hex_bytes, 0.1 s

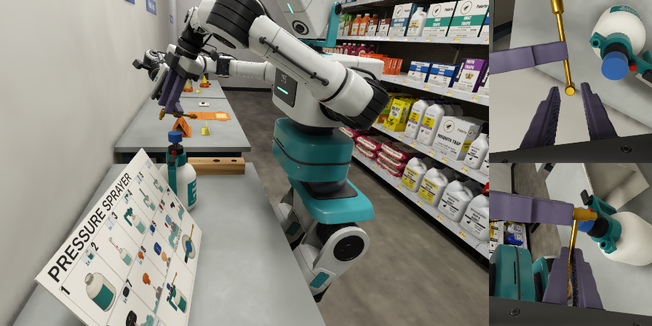R -205 238 906, 49 54 -69, -55 80 24, 6. L -231 205 857, -41 91 6, 61 32 -72, 31. Base. Camera 536, 3 41 91, 100 -6 0

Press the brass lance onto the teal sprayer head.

800800800800800800FFF7FF80184F800800800C28800800800
